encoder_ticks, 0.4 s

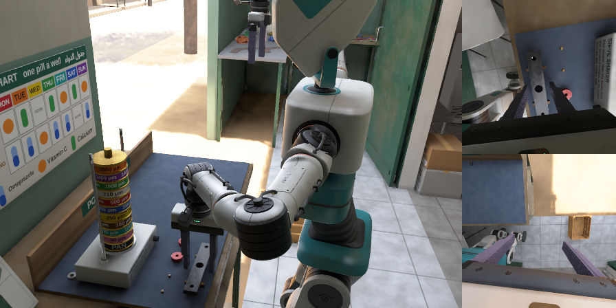R joints 166 53 -138 81 126 -115 17, 373 -415 1279, 0 0 -100, 0 -100 0, 128. L joints 112 88 -126 137 80 -80 149, 285 339 895, 0 0 -100, 99 16 0, 56. Torso joints 386. Base. Camera -41 1078 1596, 29 -86 -43, -94 -33 3
3934,2646,477,2966,3477,740,2247,128,3321,3053,616,3608,2958,1137,3741,56,386,0,0,2048

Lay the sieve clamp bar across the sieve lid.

3934,2646,477,2966,3477,740,2247,128,3321,3053,616,3608,2958,1137,3741,0,386,0,0,2048
